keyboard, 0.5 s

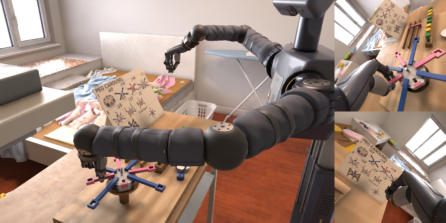R 15 339 1240, -13 99 4, -93 -14 35, 0, tips 14 39 123, 21 48 125, 4 50 125, -12 51 122, -28 53 109. L -202 504 640, 1 100 3, 32 2 -95, 7, tips 14 -35 124, 23 -57 126, 6 -58 125, -10 -43 56, -22 -42 50. Base. Camera 1486, 0 41 91, 100 0 0

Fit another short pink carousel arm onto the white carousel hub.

L> x7 thumb -1 6 2 index 1 -3 1 middle 0 -3 1
